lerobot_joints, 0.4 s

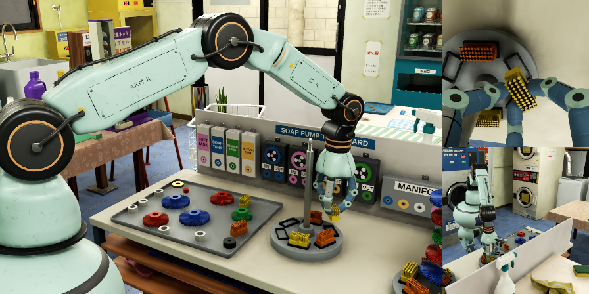R joints 29 58 61 5 57 80, 548 -309 851, -3 3 -100, -37 -93 -2, 21, tips 0 -16 146, 20 12 147, -14 7 145. Torso joints 290. Base. Camera -434 -653 1359, 78 53 -33, 56 -83 -2
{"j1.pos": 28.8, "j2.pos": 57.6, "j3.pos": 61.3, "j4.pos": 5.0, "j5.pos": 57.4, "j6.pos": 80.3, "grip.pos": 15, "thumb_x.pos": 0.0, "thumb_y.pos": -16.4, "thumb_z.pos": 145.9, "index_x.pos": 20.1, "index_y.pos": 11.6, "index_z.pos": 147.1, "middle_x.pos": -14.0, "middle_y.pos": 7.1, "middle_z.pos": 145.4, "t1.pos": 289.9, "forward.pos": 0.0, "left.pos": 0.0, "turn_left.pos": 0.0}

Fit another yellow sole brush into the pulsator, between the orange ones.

{"j1.pos": 28.6, "j2.pos": 57.6, "j3.pos": 61.4, "j4.pos": 5.2, "j5.pos": 57.2, "j6.pos": 80.4, "grip.pos": 4, "thumb_x.pos": 0.0, "thumb_y.pos": -13.3, "thumb_z.pos": 144.7, "index_x.pos": 11.5, "index_y.pos": 6.1, "index_z.pos": 143.3, "middle_x.pos": -10.1, "middle_y.pos": 7.0, "middle_z.pos": 144.0, "t1.pos": 289.9, "forward.pos": -0.1, "left.pos": -0.1, "turn_left.pos": 0.0}
